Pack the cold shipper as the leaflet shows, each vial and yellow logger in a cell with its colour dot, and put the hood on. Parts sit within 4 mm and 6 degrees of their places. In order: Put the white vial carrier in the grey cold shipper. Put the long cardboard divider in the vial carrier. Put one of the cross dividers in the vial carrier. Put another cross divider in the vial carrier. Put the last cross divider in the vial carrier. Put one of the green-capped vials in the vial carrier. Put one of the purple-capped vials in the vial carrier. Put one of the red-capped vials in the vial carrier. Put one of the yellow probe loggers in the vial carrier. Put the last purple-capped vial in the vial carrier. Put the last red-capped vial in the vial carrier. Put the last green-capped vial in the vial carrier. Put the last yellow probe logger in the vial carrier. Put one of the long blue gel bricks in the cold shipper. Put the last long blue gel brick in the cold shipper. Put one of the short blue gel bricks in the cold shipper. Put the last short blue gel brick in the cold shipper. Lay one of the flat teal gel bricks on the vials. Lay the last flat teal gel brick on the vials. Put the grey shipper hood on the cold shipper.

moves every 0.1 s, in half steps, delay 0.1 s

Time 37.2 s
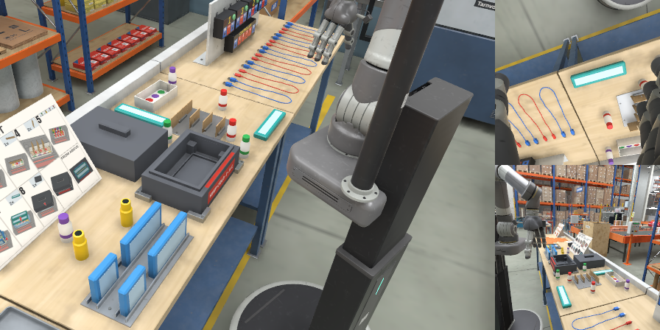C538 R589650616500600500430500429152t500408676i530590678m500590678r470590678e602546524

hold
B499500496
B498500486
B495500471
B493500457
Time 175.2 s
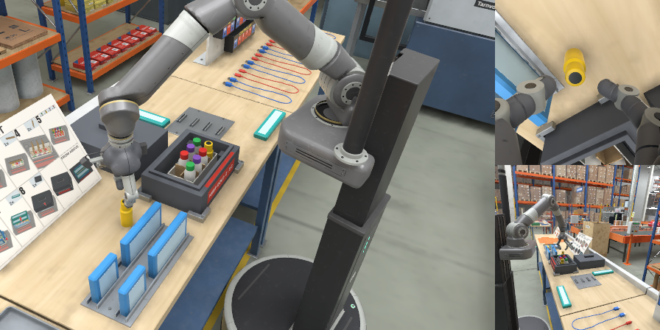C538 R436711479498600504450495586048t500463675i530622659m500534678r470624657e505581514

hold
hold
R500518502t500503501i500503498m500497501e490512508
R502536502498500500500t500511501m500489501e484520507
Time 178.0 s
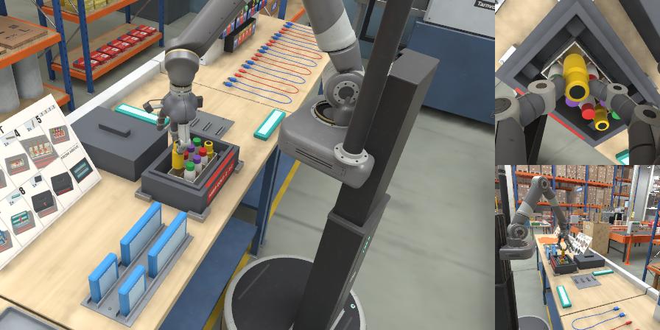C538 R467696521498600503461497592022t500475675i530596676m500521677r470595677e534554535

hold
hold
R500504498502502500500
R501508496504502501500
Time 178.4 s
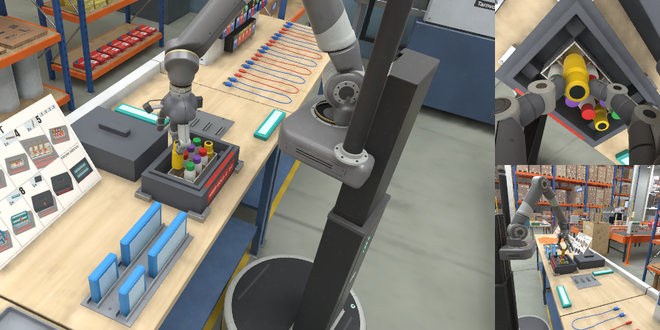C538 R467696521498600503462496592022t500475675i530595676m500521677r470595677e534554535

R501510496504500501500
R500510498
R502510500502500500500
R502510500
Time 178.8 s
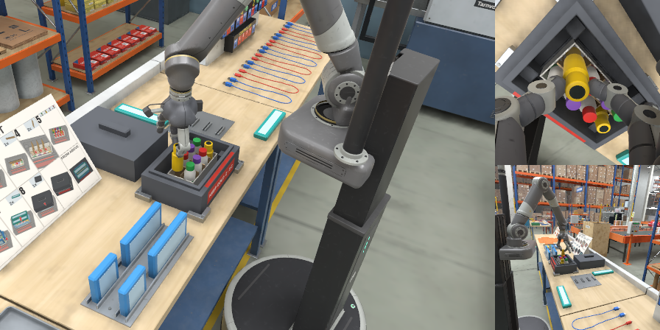C538 R467699521497600506462494592022t500475675i530595676m500521677r470595677e532555533

R500512500
R500512500
R500510500
R502510500
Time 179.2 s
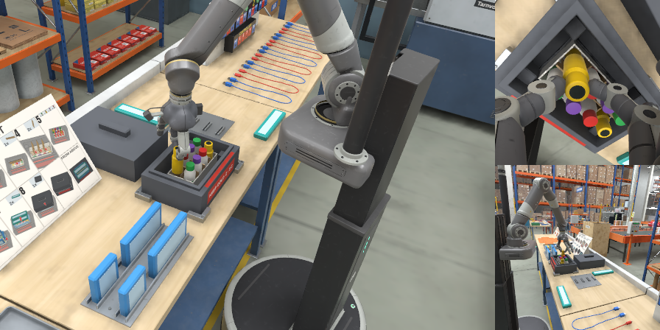C538 R467701520497600506462493592022t500475675i530595676m500521677r470595677e530556532

R500510500
R500510500
R500510500
R502510500
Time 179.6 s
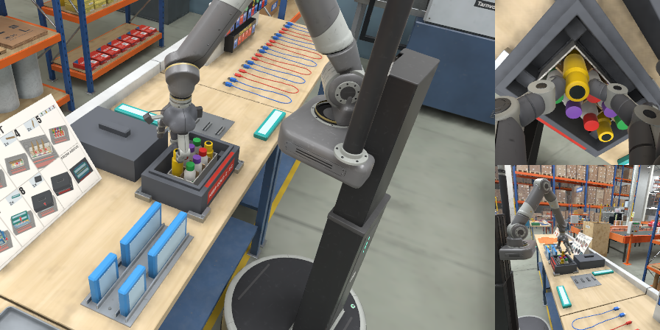C538 R467704520497600506462493592022t500475675i530595676m500521677r470595677e529557532

R502510500
R500510500e492506508
R500510500e490506508
R500512502e491506502
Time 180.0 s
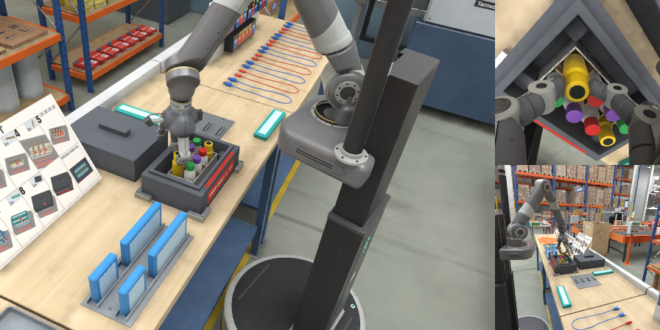C538 R467706520497600506462493592022t500475675i530595676m500521677r470595677e526558533

R500512500
R500510500
R502508500
R502510500
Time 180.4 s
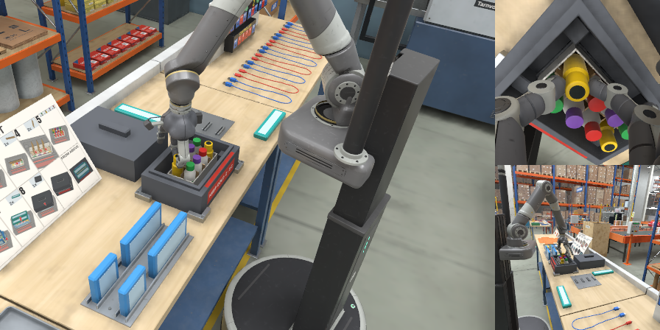C538 R467709520497600506462493592022t500475675i530595676m500521677r470595677e525559533

R500512500
R500512500
R500510500
hold
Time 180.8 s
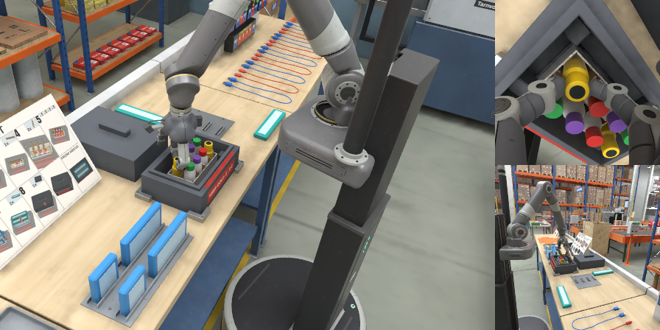C538 R467711520497600506462493592022t500475675i530595676m500521677r470595677e523561532

R500500500
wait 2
R500500500t500505499m500492498
R500502500t500501500m500499500
Rt500499500m500501500
R502498500t500497500m500503500
Rt500496500m500503500
R500494500t500495500i500507497m500505500r500507497
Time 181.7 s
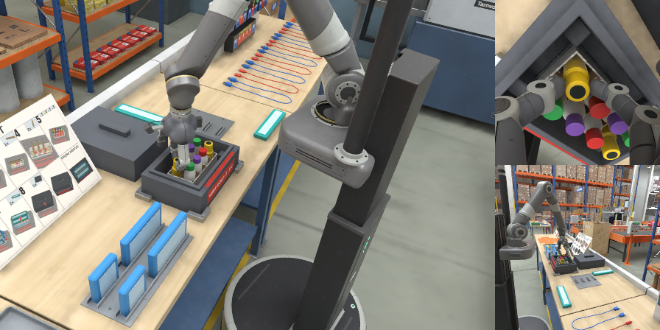C538 R467712520497600506462493592026t500474676i530595676m500523678r470595677e523561532

R500486500i500518490r500517491
R500476500i500520488m500504500r500522486
R500466492498500500500i500518488r500519487
R498460481495500497500i500513490r500512491
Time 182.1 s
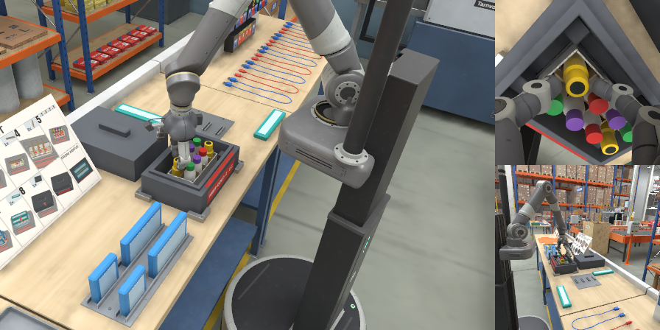C538 R467709520497600506462493592035t500469676i530609669m500528678r470609669e525559533

R497466479495500497500i500510493r500509493
R496478481495500497500i500507495r500506495
R496488489
hold
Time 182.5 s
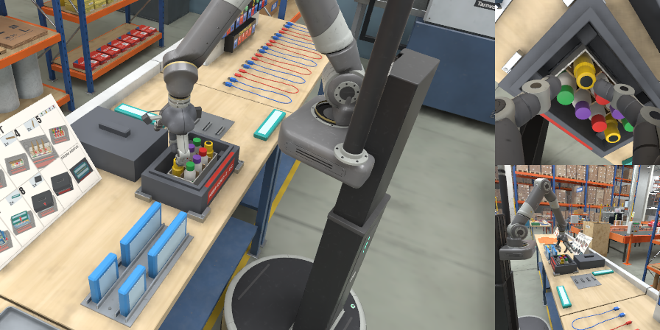C538 R467702516499600502462497592037t500469676i530624658m500529678r470623658e529557534

hold
Ri500501499
hold
Rt500491504i500497503m500509503r500496504
Rt500471506i500486510m500523504r500488509
Rt500450503i500475516m500546503r500476516
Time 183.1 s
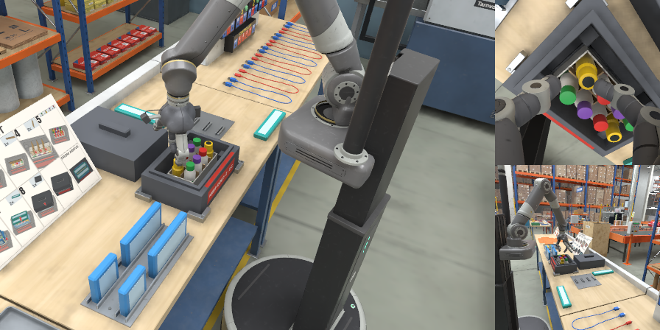C538 R467701516499600502462498592039t500468676i530623659m500530678r470624658e529557534

Rt500447498i500477514m500547499r500471517
Rt500461494i500487507m500535497r500478512
Rt500480494m500519496r500487506
Rt500491496i500503497m500511497
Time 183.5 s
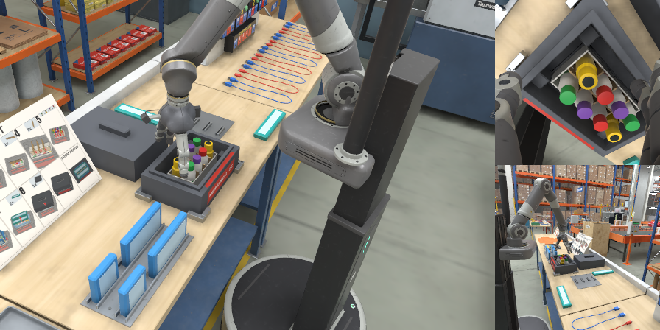C538 R467701516499600502462498592146t500413678i530591680m500582680r470594677e529557534

Ri500503498
R500498498t500501499i500497497m500498499r500495500
R500490490500496500500t500511499i500490497m500489499r500488500
R501484478500492500500t500512500m500489500r500488500
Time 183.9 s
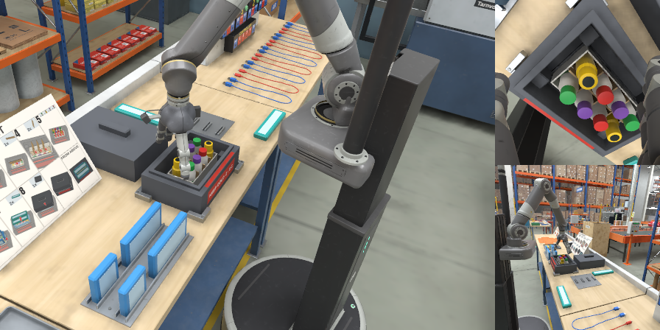C538 R467701515499600502462498592152t500410676i530586681m500587678r470588678e529557534

R503486462500486500500t500511500i500495498m500489500r500489500
R502492447500482500500t500508500i500491499m500488500r500489500
R503498433500476500500t500507500i500489500m500489500r500489500
R503502423500472502500t500506500i500489500m500489500r500489500
